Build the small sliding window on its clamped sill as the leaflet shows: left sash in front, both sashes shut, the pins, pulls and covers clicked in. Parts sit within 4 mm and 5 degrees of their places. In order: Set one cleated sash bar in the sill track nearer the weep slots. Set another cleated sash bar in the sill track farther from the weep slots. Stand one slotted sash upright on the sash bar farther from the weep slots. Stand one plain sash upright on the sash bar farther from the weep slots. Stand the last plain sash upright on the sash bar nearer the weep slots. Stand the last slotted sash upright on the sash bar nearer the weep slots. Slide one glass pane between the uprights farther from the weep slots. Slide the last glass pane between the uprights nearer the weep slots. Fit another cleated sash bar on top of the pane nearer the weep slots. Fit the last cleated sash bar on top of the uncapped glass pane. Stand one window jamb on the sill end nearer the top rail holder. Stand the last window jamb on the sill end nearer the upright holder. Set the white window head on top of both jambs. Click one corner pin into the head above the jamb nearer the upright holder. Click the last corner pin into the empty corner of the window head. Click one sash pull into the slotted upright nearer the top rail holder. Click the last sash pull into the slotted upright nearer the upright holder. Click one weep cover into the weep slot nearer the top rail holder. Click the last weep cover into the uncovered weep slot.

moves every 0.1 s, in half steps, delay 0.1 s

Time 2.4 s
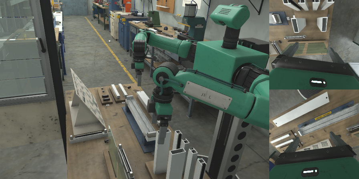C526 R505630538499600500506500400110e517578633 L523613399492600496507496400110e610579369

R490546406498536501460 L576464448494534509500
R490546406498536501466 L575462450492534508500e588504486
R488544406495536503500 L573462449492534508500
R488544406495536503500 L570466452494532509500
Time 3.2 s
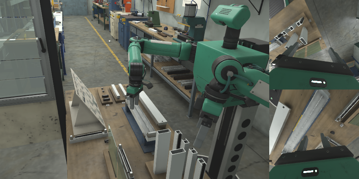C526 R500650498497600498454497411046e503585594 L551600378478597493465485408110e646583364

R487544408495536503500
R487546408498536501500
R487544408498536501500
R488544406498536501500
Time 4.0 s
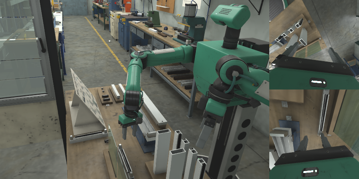C526 R494670457494600498416493447046e507597552 L552600378477597493463484408110e648584365

R488538418498532501500
R492528438497524503500
R496518462497516503500
R496506484498508501500
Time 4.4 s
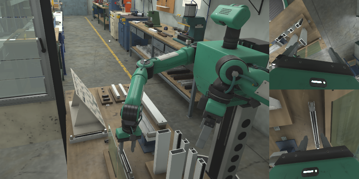C526 R492678441492600498407492465046e516604533 L552600377477597493463484408110e648584364

hold
R499498502
hold
hold
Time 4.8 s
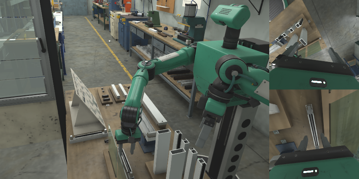C526 R492679440492600498406492467046e518605530 L552600378477597493463484408110e648584364

hold
L503496503
R503496505 L505496505
L503496505
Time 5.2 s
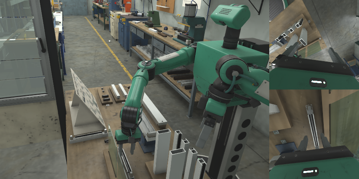C526 R492679440492600498406492467046e518605530 L552600378477597493463484408110e648584364

hold
hold
hold
R499510502
R498524501501500502500
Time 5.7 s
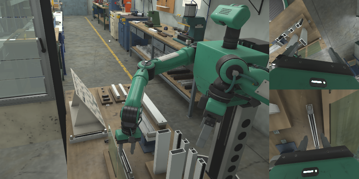C526 R492679440492600498406491467046e517605531 L552600378477597493463484408110e648584365

R498538501
R498540501
R497536503
R498528501
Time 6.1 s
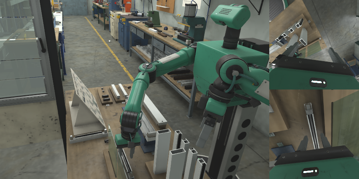C526 R491686440491600499406491467046e519609529 L552600378477597493463484408110e648584364

R499514502
hold
hold
hold
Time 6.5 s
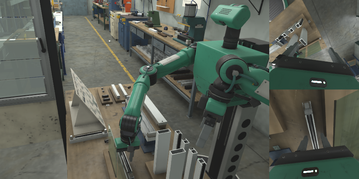C526 R491690440491600498406491467046e521611528 L552600378477597493463484408110e648584364

R501498502500500500466
hold
hold
hold
hold
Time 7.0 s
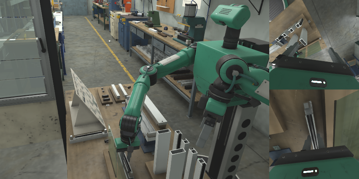C526 R491690440491600499406491467021e521611527 L552600378477597493463484408110e648584364

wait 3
R501482502
R503468505
R509456519
R517452536
R526444557
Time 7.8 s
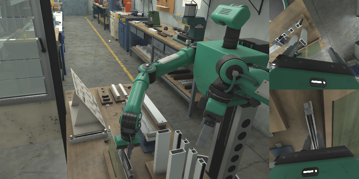C526 R491685441491600499406491467021e518608530 L552600378477597493463485408110e648584364

R535440571
R539438579
R539438581
R538440582501500496500
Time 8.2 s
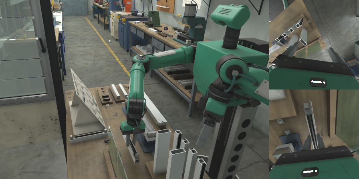C526 R498673454490600498406490467021e509600546 L552600378477597493463484408110e648584365

R540444583502502492500
R541448587504502491500
R542454590504502491500
R541468594504502491500
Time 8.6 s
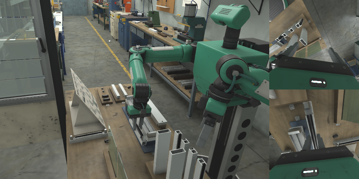C526 R506662471494600499406494468021e504592563 L552600378477597493463484408110e648584365

R539484595504502493500
R538504593503502495500e495498573
R536518582e499502566
R527522561 Le498502499
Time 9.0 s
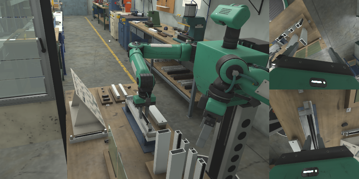C526 R514658490499600501405499469021e502590580 L552600378477597493463485408110e648583365

R519518538
R509506519
hold
R501498502
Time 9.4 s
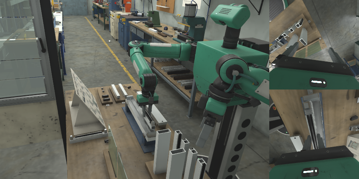C526 R518662499499600502405500469021e502590588 L552600378477597493463484408110e648583365

hold
R501500502
R501508502
R502516501501500498500
R502522501501500496500
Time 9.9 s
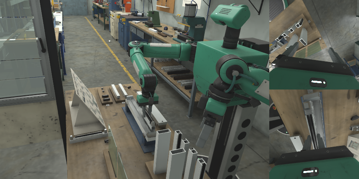C526 R518663499499600502405500469021e502591588 L552600378477597493463484408110e648584365

R501524502
R501524502
R501520502
R501510502
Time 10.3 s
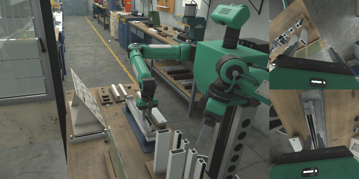C526 R518669499501600502405502469021e502594587 L552600378477597493463484408110e648584365

hold
hold
hold
R501504502500500500518
hold
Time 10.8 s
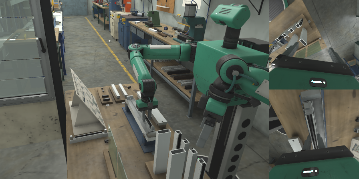C526 R518670499501600502405502469021e502595587 L552600378477597493463484408110e648584365

R501502502
hold
hold
hold
hold
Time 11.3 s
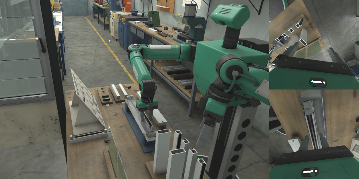C526 R518670499501600502405502469039e502595587 L552600378477597493463484408110e648584365

R501478502 L491504518502496501500
R501458504 L477514539504492499500
R500450508499498502500 L461524562505486495500
R495454519499496502500 L448530579508482494460
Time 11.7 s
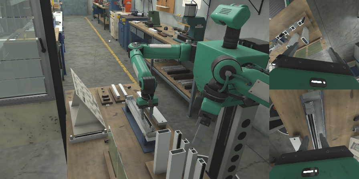C526 R518665499501600502405502469039e502593587 L549602383478597494467487407110e646583364

R484452543499490502500 L441534590510482494460
R475446570499482504500 L441536592510482494460e417486507
R472444590500478506500 L441536590509480496468e414486512
R470444598500478506500 L441534590509480496500e411492516
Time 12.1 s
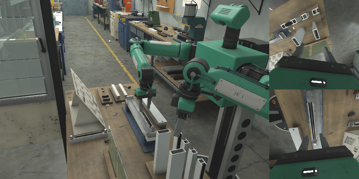C526 R514654509498600502408499460039e503587597 L536610401484599498480494402060e630581365

R468444597500478506500 L441536590510480494500e408498519
R466446597500478506500 L442536588510480494500e407498525
R464444596500478508500 L442536588510480494500e410504528
R466444597500478508500 L441536590511480497500e410502534
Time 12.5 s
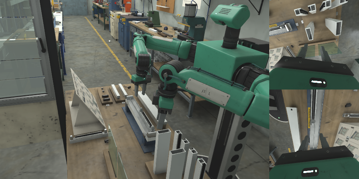C526 R507643529493600501416495446039e509581619 L523618419488599502495502400046e611579369

R466442597502478507500 L442536588509480496500
R467442595502478507500 L442534588509480496500
R467442593500478506500 L440536587509480496500
R467442593500478506500e559492574 L440536588512480495500
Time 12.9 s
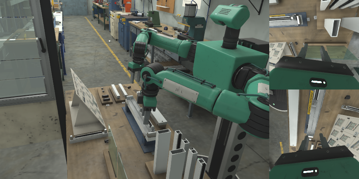C526 R500631550488599500426491433039e520579639 L510626438491599508510509401046e592580377

R467440593500478506500 L442536588512480495500
R467440593502478509500 L442536586509480496500
R467442593502478509500 L443534582509482496500e431516558
R467442593500478506500 L449530575509482496500
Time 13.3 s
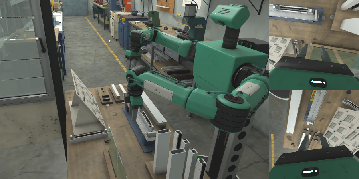C526 R492619569483599497439487422039e534578655 L497634457493599514525515404046e575584388

R468442591500476506500 L460522558507486498500
R468442591502476509500 L473516538504492499500
R471442587502478509500 L489506518
R473446580502482507500
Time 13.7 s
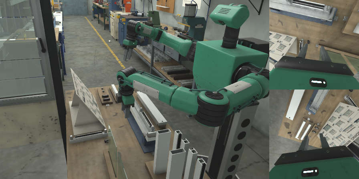C526 R485607589479598494454485413039e545581665 L489639468494598518533519408046e565587398

R480458561501486504500
R487472542501490504500
R494486521501494502500
L502500499500498500500
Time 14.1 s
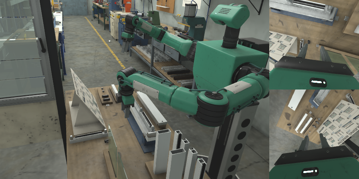C526 R481600602477597492463484409039e551582669 L489639468494598518533519408046e565587398

hold
R503496497 L502498499
hold
hold
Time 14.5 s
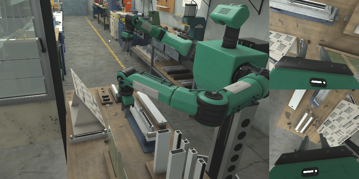C526 R481599602477597493463484408039e551582669 L489639468494598518534519408046e565587399

R503498497 L503498497
R503498495
hold
L503498497
hold
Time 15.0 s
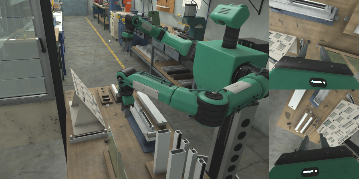C526 R481599601477597493463484408039e551582669 L489639468494598518534519408046e565587398

hold
B502497500
B507486500
B514472500
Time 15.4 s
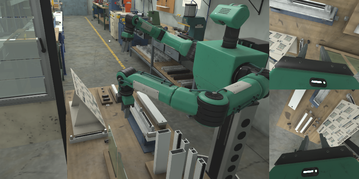C526 R481599601477597493463484408039e551582669 L489639468494598518534519408046e565587399

B520459499
B523452499
B524451499
B522456499
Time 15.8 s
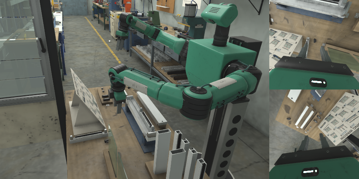C526 R468600614477597493463485408039e539582681 L477639480494598518534519408046e552587411

B517466499
B509480500
hold
hold
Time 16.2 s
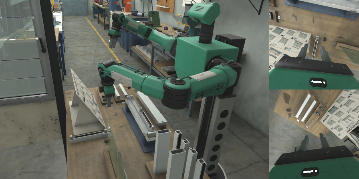C526 R456600627477597492463484409039e528582693 L465639493494598518534518408046e541587423

hold
hold
hold
hold
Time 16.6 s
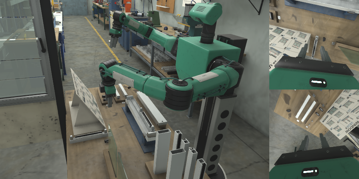C526 R458599625477597493463484408039e528582693 L466639492494598518534519408046e541587423

hold
hold
hold
hold
